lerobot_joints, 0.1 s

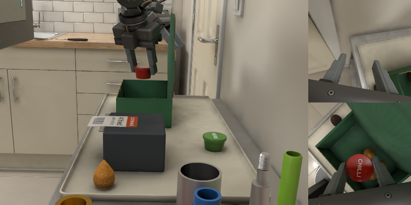R joints 107 14 -106 117 -56 -5 -47, 470 -9 984, 18 32 -93, 87 -50 0, 48. L joints 111 47 -113 124 -48 -25 -43, 573 221 1021, 61 -27 -74, -41 -91 0, 52. Torso joints 727. Base. Camera 485 -919 1147, 2 96 -27, 100 -1 3
{"right_j1.pos": 107.5, "right_j2.pos": 14.4, "right_j3.pos": -106.0, "right_j4.pos": 117.5, "right_j5.pos": -56.1, "right_j6.pos": -4.9, "right_j7.pos": -47.2, "right_grip.pos": 44, "left_j1.pos": 110.6, "left_j2.pos": 46.8, "left_j3.pos": -113.5, "left_j4.pos": 124.3, "left_j5.pos": -48.2, "left_j6.pos": -25.4, "left_j7.pos": -43.2, "left_grip.pos": 47, "t1.pos": 726.6, "forward.pos": 0.0, "left.pos": 0.0, "turn_left.pos": 0.0}

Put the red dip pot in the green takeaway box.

{"right_j1.pos": 104.5, "right_j2.pos": 10.2, "right_j3.pos": -107.2, "right_j4.pos": 113.7, "right_j5.pos": -54.8, "right_j6.pos": -7.5, "right_j7.pos": -47.7, "right_grip.pos": 42, "left_j1.pos": 110.8, "left_j2.pos": 46.7, "left_j3.pos": -113.4, "left_j4.pos": 124.3, "left_j5.pos": -48.3, "left_j6.pos": -25.2, "left_j7.pos": -43.0, "left_grip.pos": 47, "t1.pos": 725.4, "forward.pos": -0.1, "left.pos": 0.0, "turn_left.pos": 0.0}
